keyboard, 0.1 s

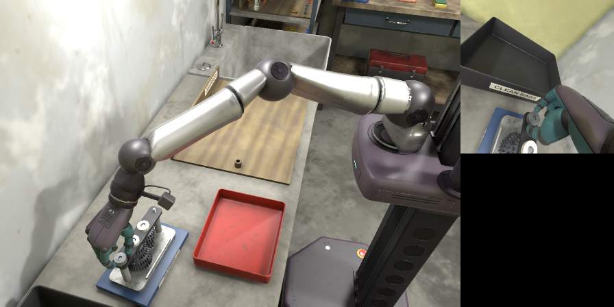R -233 706 424, 0 100 0, -59 0 -81, 16, tips 16 25 125, 15 67 126, 7 45 70, -10 42 62, -22 41 56. Base. Camera 1697, 1 68 73, 100 -1 0

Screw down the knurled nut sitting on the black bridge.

> z4 thumb -5 1 0 index 3 -1 0
